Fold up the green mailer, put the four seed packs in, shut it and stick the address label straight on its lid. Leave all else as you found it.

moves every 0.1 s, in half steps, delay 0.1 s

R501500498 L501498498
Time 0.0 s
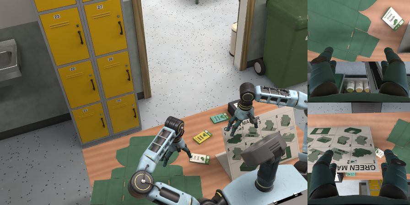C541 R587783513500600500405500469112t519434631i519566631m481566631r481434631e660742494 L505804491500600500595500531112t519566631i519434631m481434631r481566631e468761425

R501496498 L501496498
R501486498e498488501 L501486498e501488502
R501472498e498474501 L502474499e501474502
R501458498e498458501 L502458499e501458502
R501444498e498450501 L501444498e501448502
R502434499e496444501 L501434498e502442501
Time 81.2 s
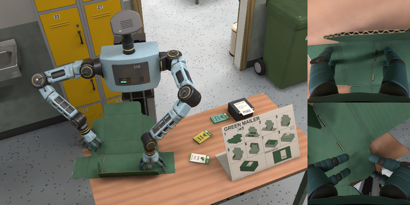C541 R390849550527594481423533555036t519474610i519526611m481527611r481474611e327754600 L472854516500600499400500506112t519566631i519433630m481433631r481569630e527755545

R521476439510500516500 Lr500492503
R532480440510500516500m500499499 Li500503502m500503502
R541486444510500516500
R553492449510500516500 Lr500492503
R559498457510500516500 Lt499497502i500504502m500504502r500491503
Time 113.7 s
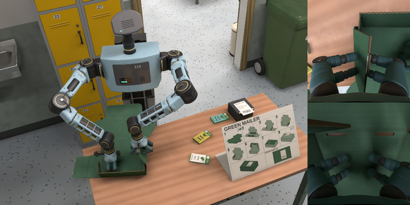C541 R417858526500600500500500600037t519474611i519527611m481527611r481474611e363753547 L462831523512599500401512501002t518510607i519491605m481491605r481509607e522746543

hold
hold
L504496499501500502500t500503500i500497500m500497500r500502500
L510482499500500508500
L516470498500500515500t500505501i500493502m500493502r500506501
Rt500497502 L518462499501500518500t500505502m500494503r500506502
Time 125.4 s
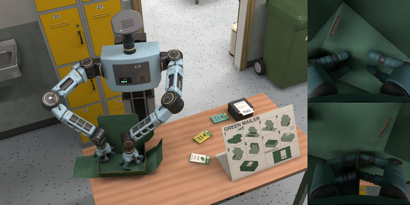C541 R406854537500599512407504463000t519493608i519506608m481506601r481494601e348758558 L444858525500600500417500444037t519527611i519473611m481473611r481527611e506764545

R498520507 L509388495500518500500t500501500i500499500m500500499r500501500
L514390492500530500500t500500499i500502498m500503497r500500499
L519398487500538500500t500501500r500501500
L524406483502544499500t500500501m500502498r500501500
L529412484502546499500t500501501m500501500r500501501
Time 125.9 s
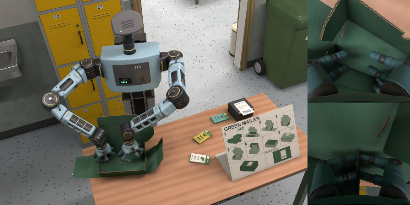C541 R406855537500599512407504463000t519493608i519506608m481506601r481494601e348758558 L446839523499600499411499455039t519527611i519471613m481471613r481527611e513752543

L540428485499546504500t500501501m500499500r500501501
L552442486498546509500t500502502i500498502m500498502r500503503
L565458487497544511500r500502502
L574468489497544513500t500504503i500496503m500496503r500504503
L578474490497544513500
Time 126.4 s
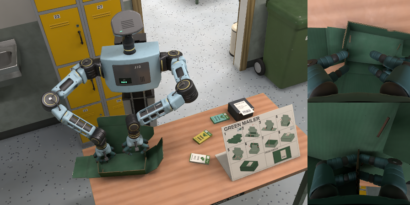C541 R406855537500599512407504463000t519493608i519506608m481506601r481494601e348758558 L454824520495600499401495486042t519529614i519471613m481471613r481529614e525744544

L580476489497544513500t500504503i500496503m500496503r500504503
L580478489497544513500
L577480488500544515500t500503502i500497502m500497502r500503502
L577486488500544515500
L577494486502544514500t500502501i500498502m500498502r500502502
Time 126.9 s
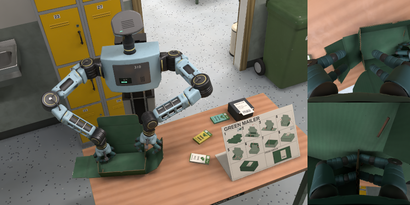C541 R406855537500599512407504463000t519493608i519506608m481506601r481494601e348758558 L470819518485599500403485517052t519534617i519466617m481466617r481534617e544742550

L578502483504544515500
L580508481504544515500t500502502i500498502m500498502r500502502
L580510481504542515500t500501501
L578512481504542515500t500502501i500498501m500498501r500502501
L578512481506544515500t500501501e519512516
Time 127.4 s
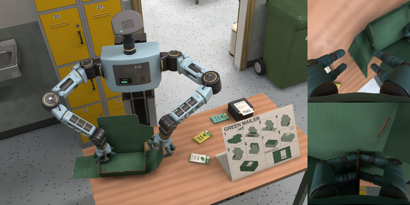C541 R406855537500599512407504463000t519493608i519506608m481506601r481494601e348758558 L486819514475597508415474545057t519537619i519464619m481464619r481537619e556746558

L574512482506542515500
L552508486503530510500
L527504493502516506500
L508500498
hold
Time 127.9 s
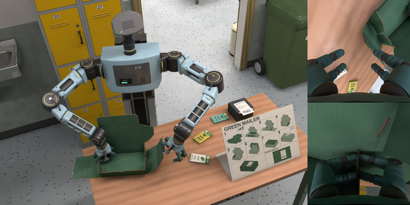C541 R406855537500599512407504463000t519493608i519506608m481506601r481494601e348758559 L499821511469594518431465563059t519538620i519462620m481462620r481538620e559748561

hold
L498500501
L505510497501508502500t500502503i500498504m500498504r500502504
L516528491505520509500
L524548487507530512500t500503505i500497506m500497506r500503506
L524564487508532514500
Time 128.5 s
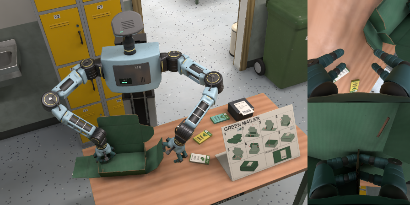C541 R406855537500599512407504463000t519493608i519506608m481506601r481494601e348758559 L500822510469593520434464566063t519540622i519461622m481461622r481539622e558749560

L514576490505524511500i500499502m500499502r500501502
L503584495503514505500
L485586500
L469580500
L452564500
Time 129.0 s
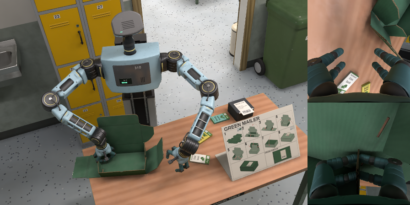C541 R406855537500599512407504463000t519493608i519506608m481506601r481494601e348758559 L503837509466589530448456574066t519541626i519459626m481459626r481541626e551758556

L442544501
L436522501
L436500501
L436484501
L436476501
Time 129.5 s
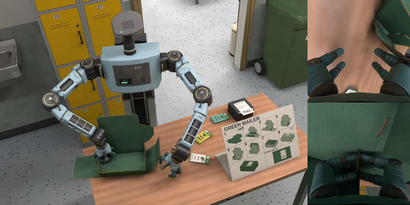C541 R406855537500599512407504463000t519493608i519506608m481506601r481494601e348758559 L492846508467590530448456574066t519541626i519459626m481459625r481541626e544764553

L436472501
L438468500
L440466500e474480486
L442466501
L440468500
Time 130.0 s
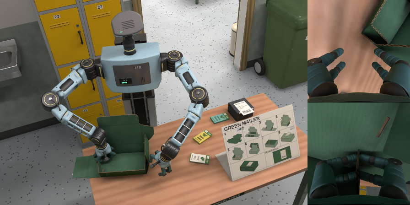C541 R406855537500599512407504463000t519493608i519506608m481506601r481494601e348758559 L480841508467590529448457574065t519541626i519459626m481459625r481541626e539762550

L438474500
L436482501
L432492502
L435502503500496500500t500499500i500503500m500503500r500497500
L445512511501492502500t500495499i500509499m500509499r500491499
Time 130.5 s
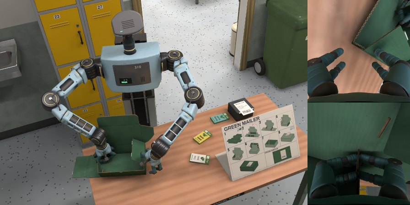C541 R406855537500599512407504463000t519493608i519506608m481506601r481494601e348758558 L467836508467590529448456574065t518540626i519459626m481459625r481541626e532759547

L459516517501486502500t500487498i500521496m500521496r500479496
L472518526502480501500t500477493i500534488m500534488r500466488
L480520532504476501500t500478493i500534486m500531487r500469487
L481522538504472501500t500475490i500542478m500528484r500470483
L483524536504476501500t500484495i500538482m500511495r500484493
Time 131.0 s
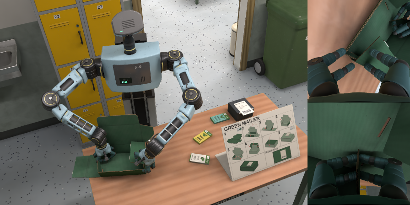C541 R406855538500599512407504463000t519493608i519506608m481507601r481494601e348758559 L460836511462588527443454568045t518527621i519466624m481488618r481516619e531761547

L483522529t500493500i500527490m500501501r500502504
Lt500493497i500515489m500508492r500500499
Lt500519499i500471504m500477501r500531506
hold
Lt500513499i500479504m500486502r500525507
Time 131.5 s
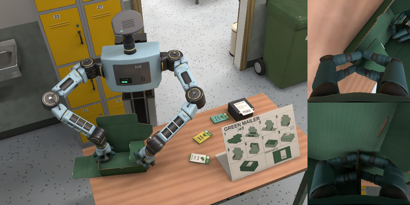C541 R405855538500599511408504462000t519493608i519506608m481508602r481496601e348758559 L459837514459588524436453561003t518515615i519495611m481489613r481502608e534761548

Li500492500m500488504
Lt501500500i500494501m500490505r500503500
Lm500489506r500503500
Lt500501500i500493502m500488506
Lt500501500i500493502r500503500
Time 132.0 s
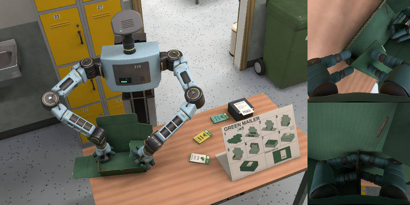C541 R405855538500599511407504462000t519493608i519506608m481508602r481496601e348758559 L457837515459588524436453561036t519530615i519477613m481482609r481528615e534761548

Lm500488507r500502501
Lt500501501i500493503m500488507
L503512497499500498500t500501501r500501501
L507504496491500488500t500502501i500492503m500487507r500502501
L509496495483502476500t500505503i500489505m500484509r500505503
L511490495477504469500t500506503i500488505m500483509r500506503
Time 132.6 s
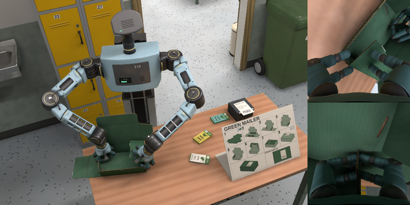C541 R405855538500599511407504463000t519493608i519506608m481508602r481495601e348758559 L457837515461589523435455562039t519531615i519475614m481480610r481531616e534760548

L511486493477506467500t500506504i500488506m500481510r500507504
L510486489482512478500t500508507i500488507m500478511r500506505
L505490488492518492500t500508509i500492507m500486509r500505507
L501498489502520506500t500507509i500496506m500495506
L499506488510518514500i500500503m500501503
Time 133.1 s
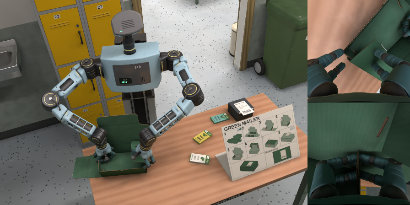C541 R406855537500599511407504463000t519493608i519506608m481507602r481495601e348758558 L460834513478597512433476570065t519541623i519459623m481458623r481539622e531753545

L496516493520512522500
L495520495525508524500t500500501m500502500
L496518499520504520500t500499500
Lt500498499
hold
